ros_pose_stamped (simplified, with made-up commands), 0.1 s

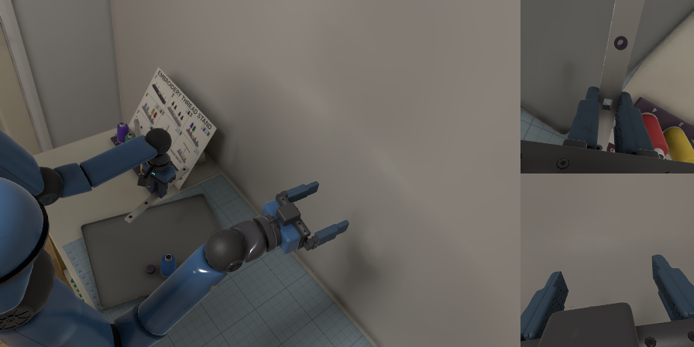R 615 -309 573, 98 -17 9, -17 -99 0, 94. L 529 212 133, 0 0 -100, -34 94 0, 20. Base. Camera 111 -554 1198, 52 45 -73, 77 -62 17
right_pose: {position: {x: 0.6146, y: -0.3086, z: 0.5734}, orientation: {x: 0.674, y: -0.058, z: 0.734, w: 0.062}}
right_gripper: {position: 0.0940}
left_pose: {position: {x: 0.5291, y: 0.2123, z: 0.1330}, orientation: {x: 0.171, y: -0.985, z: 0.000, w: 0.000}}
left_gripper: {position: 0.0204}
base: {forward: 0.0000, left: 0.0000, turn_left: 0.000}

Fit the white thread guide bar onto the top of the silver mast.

right_pose: {position: {x: 0.6139, y: -0.3086, z: 0.5738}, orientation: {x: 0.673, y: -0.058, z: 0.734, w: 0.062}}
left_pose: {position: {x: 0.5531, y: 0.2368, z: 0.1546}, orientation: {x: 0.247, y: -0.969, z: -0.004, w: -0.002}}
left_gripper: {position: 0.0105}
base: {forward: -0.0001, left: 0.0001, turn_left: 0.000}
